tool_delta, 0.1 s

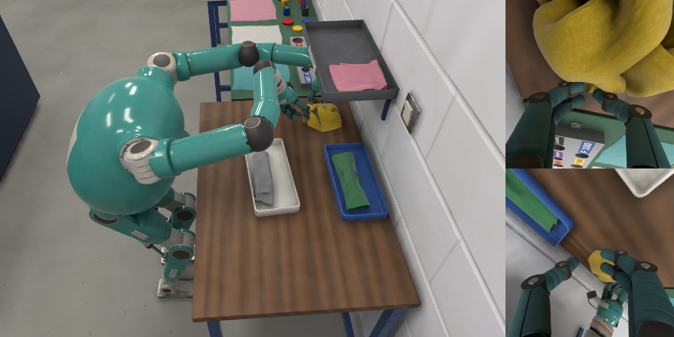R 165 920 1097, 57 82 3, -67 44 60, 31, tips 0 -25 146, 12 24 147, -12 23 147. L 269 1028 1313, 2 98 21, -97 7 -22, 10, tips 0 13 143, 12 -14 145, -12 -14 145. Base. Camera 1045, -1 74 68, 100 1 0

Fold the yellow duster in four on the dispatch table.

R500500500500500500501t500501500i500500500m500500500 L500498501500500500493t500496499i500505499m500504499 B500500500
